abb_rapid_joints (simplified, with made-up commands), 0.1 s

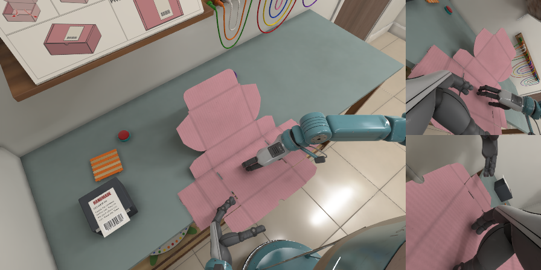R joints 40 33 -59 105 47 -54 -30, 447 -61 818, 29 -3 -96, 16 99 2, 74, tips 15 3 124, 20 92 125, 4 91 125. L joints -20 18 2 121 82 -51 41, 338 113 901, 2 -100 -1, -89 -2 46, 96, tips 15 13 123, 21 -106 124, 4 -106 126. Torso joints 321. Base. Camera 278 277 1547, 43 -29 -86, -58 -81 -2
T_ROB_R: MoveAbsJ [40.2,32.9,-59.3,105.0,47.4,-53.5,-29.7], v10, fine, tool0;
T_ROB_R: g_MoveTo 73.8;
T_ROB_R: Set_thumb [15.1,2.8,124.2];
T_ROB_R: Set_index [20.2,91.9,125.4];
T_ROB_R: Set_middle [4.1,91.1,125.4];
T_ROB_L: MoveAbsJ [-20.4,17.8,1.8,120.7,82.4,-50.7,40.6], v10, fine, tool0;
T_ROB_L: g_MoveTo 96.0;
T_ROB_L: Set_thumb [15.2,12.6,122.8];
T_ROB_L: Set_index [21.1,-105.8,124.2];
T_ROB_L: Set_middle [4.3,-106.4,125.6];
Set_torso [320.5];
Set_base [0.0,0.0,0.0];

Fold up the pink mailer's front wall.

T_ROB_R: MoveAbsJ [40.1,32.6,-59.7,104.3,46.5,-54.2,-29.5], v50, fine, tool0;
T_ROB_R: g_MoveTo 71.3;
T_ROB_R: Set_thumb [15.2,3.3,125.1];
T_ROB_R: Set_index [21.3,87.1,126.2];
T_ROB_R: Set_middle [4.0,90.3,125.5];
T_ROB_L: MoveAbsJ [-30.4,14.8,1.6,125.7,79.9,-49.2,40.4], v400, fine, tool0;
T_ROB_L: Set_thumb [15.2,12.8,123.2];
T_ROB_L: Set_index [21.2,-106.5,124.5];
T_ROB_L: Set_middle [4.3,-106.6,125.5];
